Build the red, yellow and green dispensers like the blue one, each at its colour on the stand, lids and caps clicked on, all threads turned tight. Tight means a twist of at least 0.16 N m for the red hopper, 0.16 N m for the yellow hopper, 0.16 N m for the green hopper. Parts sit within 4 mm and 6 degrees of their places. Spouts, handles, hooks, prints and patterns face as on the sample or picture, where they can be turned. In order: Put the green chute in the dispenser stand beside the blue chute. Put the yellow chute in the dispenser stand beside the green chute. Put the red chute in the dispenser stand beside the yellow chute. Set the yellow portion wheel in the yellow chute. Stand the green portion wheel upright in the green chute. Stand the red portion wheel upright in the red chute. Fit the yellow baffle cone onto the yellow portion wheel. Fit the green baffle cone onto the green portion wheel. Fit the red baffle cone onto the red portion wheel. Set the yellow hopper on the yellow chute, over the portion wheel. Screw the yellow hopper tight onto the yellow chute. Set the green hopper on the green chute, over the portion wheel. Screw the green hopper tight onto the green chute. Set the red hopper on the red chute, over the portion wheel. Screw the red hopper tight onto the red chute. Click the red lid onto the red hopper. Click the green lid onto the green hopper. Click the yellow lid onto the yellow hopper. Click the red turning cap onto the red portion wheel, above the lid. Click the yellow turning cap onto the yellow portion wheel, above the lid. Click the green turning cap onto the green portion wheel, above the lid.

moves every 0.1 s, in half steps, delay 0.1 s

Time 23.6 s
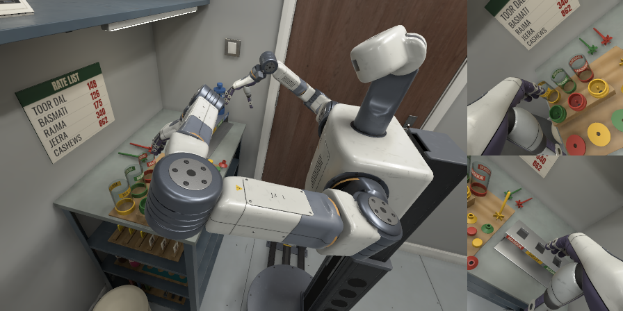C537 R513614499500600500403500523096t515488623i521606624m504606625r487607622l472604602e605608509 L463612397500600500597500477096t515512623i521394624m504394625r487393622l472396602e487562307

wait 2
Ri501500500r500489501l500498501
Ri502500500m501500500r500458494l502476507
Rm502500500r502436467l506446496
Rm502500500r503447447l507438468
Ri501500500r502475452l504461454
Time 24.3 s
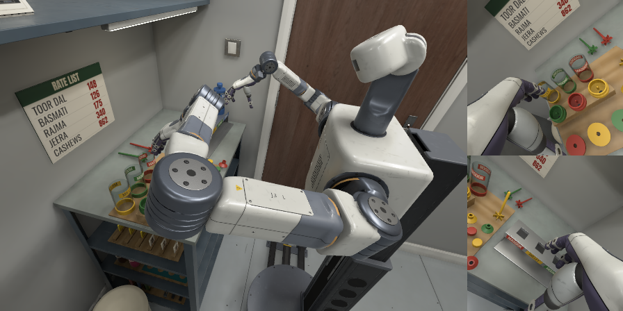C537 R513614499500600500403500523096t515488623i523605624m505606625r488552605l476565606e605608509 L463612397500600500597500477096t515512623i521394624m504394625r487393622l472396602e487562307

Rl501487464
Rl501500483
Rl501500495
Rr500500499l501500496
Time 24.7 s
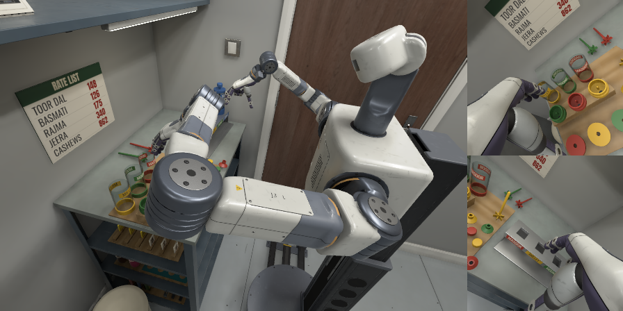C537 R513614499500600500403500523096t515488623i524605624m506606625r490540567l478539562e605608509 L463612397500600500597500477096t515512623i521394624m504394625r487393622l472396602e487562307

R498502497l500500498
R493504493497498499500e490506500
R487506487496498501500e484514499
R480508482494498502500e477514499
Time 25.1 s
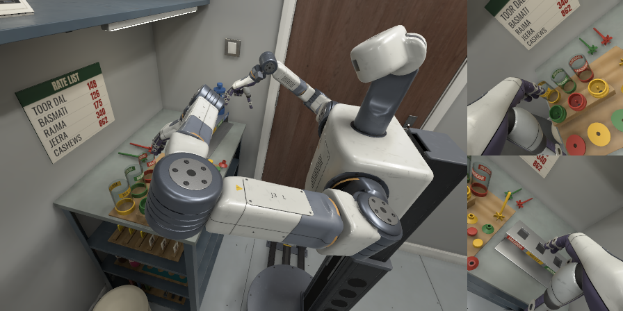C537 R512614498500600499403500522096t515488623i524605624m506606625r490540566l478539560e603610509 L463612397500600500597500477096t515512623i521394624m504394625r487393622l472396602e487562307

R474510477494496502500e469518497
R468510468494494502500e462518497
R463508460493492500500e454514497
R459504455496490501500
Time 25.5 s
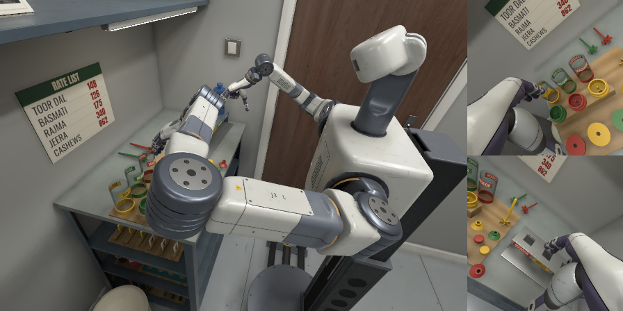C537 R506616492499600495402500519096t515488623i524605624m506606625r490540566l478539560e596613509 L463612397500600500597500477096t515512623i521394624m504394625r487393622l472396602e487562307

R454500451496488501500
R454496447498488501500e439504496
R454492444500488500500e439494496
R458488442503488501500e442488496
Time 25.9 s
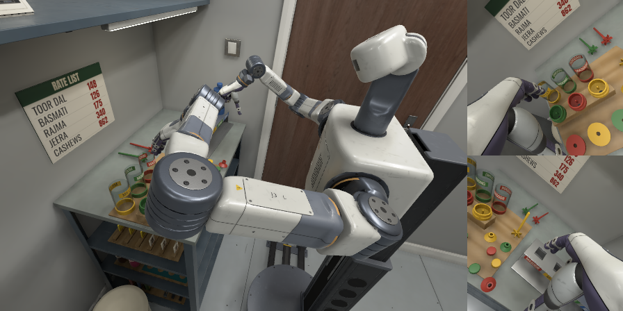C537 R496616482500600493401501511096t515488623i524605624m506606625r490540566l478539560e583613508 L463612397500600500597500477096t515512623i521394624m504394625r487393622l472396602e487562307

R460486442503488501500e443486495
R464486447506488501500e445480494
R468486454506490501500e452480494
R476486461506492501500e463478496
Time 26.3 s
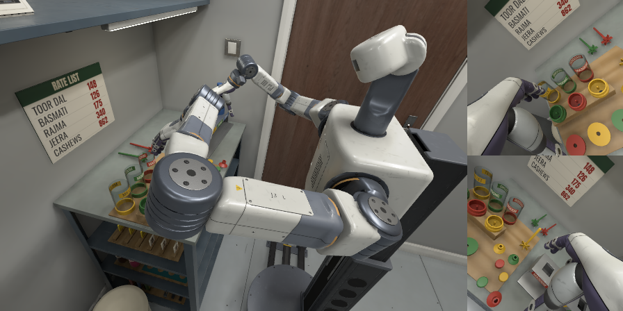C537 R488613470501600496400501502096t515488623i524605624m506606625r490540566l478539560e572610506 L463612397500600500597500477096t515512623i521394624m504394625r487393622l472396602e487562307

R482488466506492501500e467482494
R487490477506494501500e479484498
R493494486503496501500
R497496495
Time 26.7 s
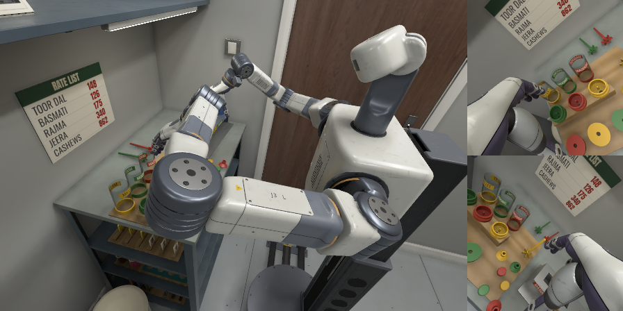C537 R485611465500600500400500497096t515488623i524605624m506606625r490540566l478539560e566606506 L463612397500600500597500477096t515512623i521394624m504394625r487393622l472396602e487562307

hold
R500500500
hold
Rt500502501i500497501m500498500
R493506490500504500500t500512501i500485501m500488500 L504500488
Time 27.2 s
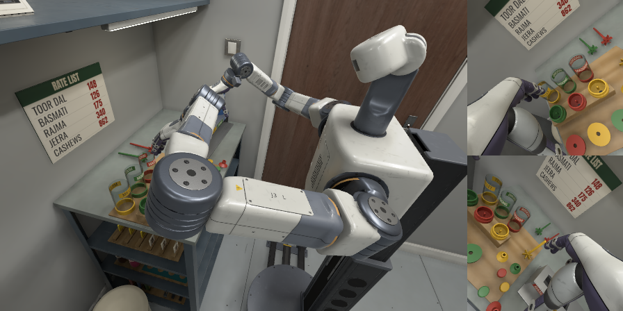C537 R484611464500600500400500497096t515488623i524605624m506606625r490540566l478539560e566606505 L463612397500600500597500477096t515512623i521394624m504394625r487393622l472396602e487562307

R483514475500510500500t500511501 L507500471
R469526451500520500500t500512501m500488500 L511498446
R455536431500528500500i500501500m500498500 L517498423
R445542416500534500500t500502500i500499500m500499500 L522498405
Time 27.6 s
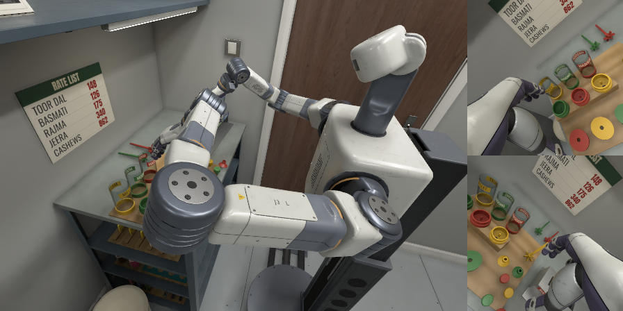C537 R479616455500600499400500510075t515502625i524591626m506593625r490540566l478539560e557610501 L465612387500600500597500477096t515512623i521394624m504394625r487393622l472396602e489563297

R443546410503538501500t500505500i500497500m500497500 L523498396
R443546410503538501500t500514500i500491500m500492500r500500497l501501498 L526498397
R443548413500538500500t499500500i500500499m500499500r500500499l501500499 L526498397
R443548413500538500500t500497500i500502500m501500500r500501500l501500500 L526498397
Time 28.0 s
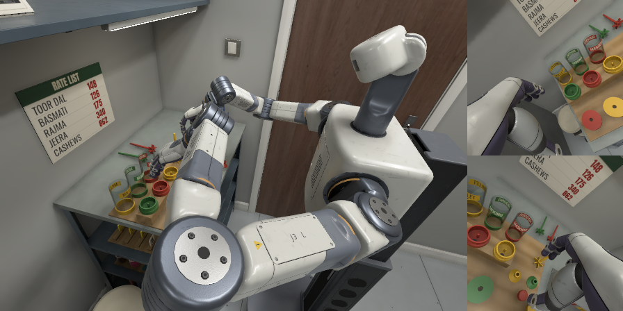C537 R467625437500600500407500536062t515510625i524586625m506588625r490540565l479539558e538615485 L470611366500600500597500477096t515512623i521394624m504394625r487393622l472396602e497566276

R442548412501536502500m500502500l500500501 L525500395
R443548410501536502500i500502500 L525500395e574524403
R444548412500538500500e440506398 L526498397e582526407
R443548410500538500500e443486399 L526498397e591532413
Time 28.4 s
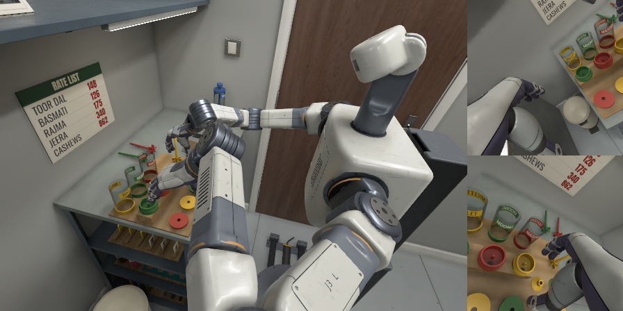C537 R455636418500600500420500560071t515504625i524590625m506590625r490540566l479539559e523617464 L476611344500600500597500477096t515512623i521394624m504394625r487393622l472396602e513571255

R443548413501536502500e446464404 L525500398
R441548414501536502500e450452399 L524500401
R441548414498538501500e457452384 L523500406
R446544418498536501500e468454376 L518498427
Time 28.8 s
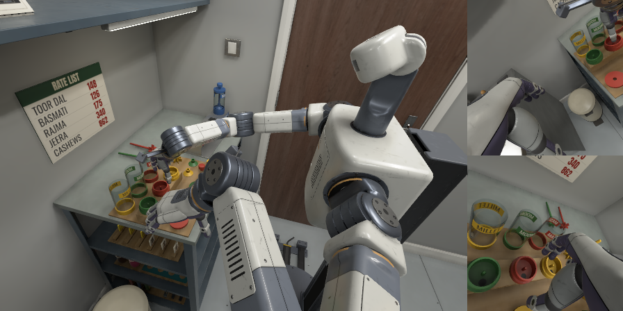C537 R442646400500600500439500579072t515504625i524590625m506590625r490541566l479539560e513609442 L481611323500600500597500477096t515512623i521394624m504394625r487393622l472396602e533580241

R452540426500532500500e480456368 L512498450
R461538444501524502500e493468384 L508500473
R476538468499516503500e501484424 L502500489
R490532490
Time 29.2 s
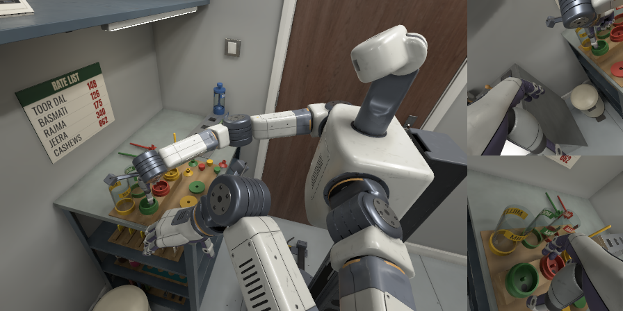C537 R435654388500600501454499589072t515504625i524590625m506590625r490541566l479539560e511602419 L483611316500600500597500477096t515512623i521394624m504394625r487393622l472396602e541584237

R496518501 L499500503
hold
hold
hold
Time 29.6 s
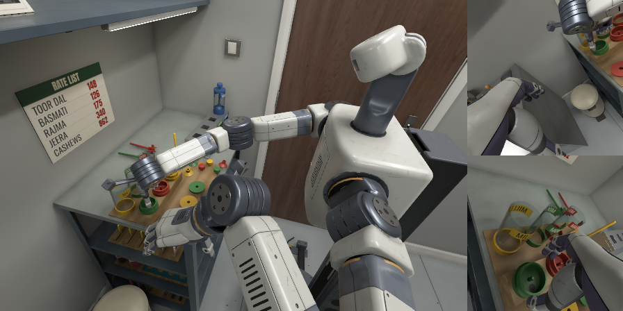C537 R434656388499600500455500589072t515504625i524590625m506590625r490541566l479539560e511603417 L483611316500600500597500477096t515512623i521394624m504394625r487393622l472396602e541584237

hold
R501512502
R501524502499500498500
R501530502
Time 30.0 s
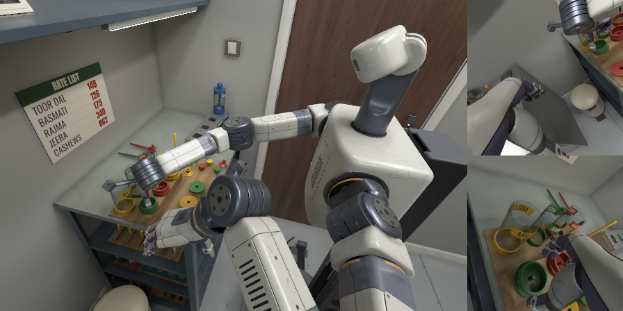C537 R434659388500600500455500589072t515504625i524590625m506590625r490541566l479539560e511604417 L483611316500600500597500477096t515512623i521394624m504394625r487393622l472396602e541584237

R502530499t500503500i500494500m500495500
R502528499
R500522500i500494500m500495500
R500514500t500503500i500494500m500495500
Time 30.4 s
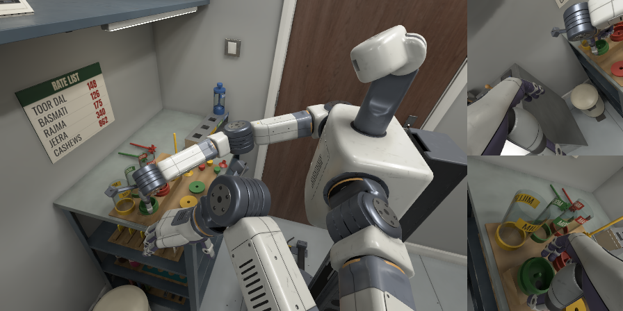C537 R434664388500600500455500589064t515506625i524585625m506586625r490541566l479539560e512607416 L483611316500600500597500477096t515512623i521394624m504394625r487393622l472396602e541584237

Rt500503500i500495500m500495500
Ri500495500m500495500
Rt500503500i500495500m500495500
Rt500503500i500495500m500495500
Rt500503500i500500501m500495500
